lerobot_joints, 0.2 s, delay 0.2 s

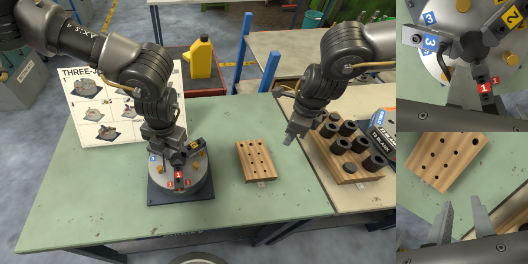R joints 113 37 -124 115 -65 8 -75, 479 -281 171, 0 0 -100, 86 -50 0, 26. L joints 109 9 -118 116 -60 6 -9, 435 86 154, 1 0 -100, -39 -92 0, 0. Torso joints 838. Base. Camera 125 -2 648, 62 0 -78, -1 -100 0
{"right_j1.pos": 112.7, "right_j2.pos": 37.1, "right_j3.pos": -123.9, "right_j4.pos": 115.4, "right_j5.pos": -64.8, "right_j6.pos": 7.8, "right_j7.pos": -75.0, "right_grip.pos": 23, "left_j1.pos": 108.8, "left_j2.pos": 9.2, "left_j3.pos": -118.0, "left_j4.pos": 116.2, "left_j5.pos": -60.1, "left_j6.pos": 6.0, "left_j7.pos": -8.6, "left_grip.pos": 0, "t1.pos": 838.2, "forward.pos": 0.0, "left.pos": 0.0, "turn_left.pos": 0.0}

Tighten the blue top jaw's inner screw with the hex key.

{"right_j1.pos": 112.6, "right_j2.pos": 37.4, "right_j3.pos": -124.0, "right_j4.pos": 115.2, "right_j5.pos": -64.7, "right_j6.pos": 7.8, "right_j7.pos": -75.4, "right_grip.pos": 23, "left_j1.pos": 108.6, "left_j2.pos": 17.5, "left_j3.pos": -120.9, "left_j4.pos": 109.7, "left_j5.pos": -61.0, "left_j6.pos": 8.8, "left_j7.pos": -19.1, "left_grip.pos": 0, "t1.pos": 838.1, "forward.pos": 0.0, "left.pos": 0.0, "turn_left.pos": 0.0}
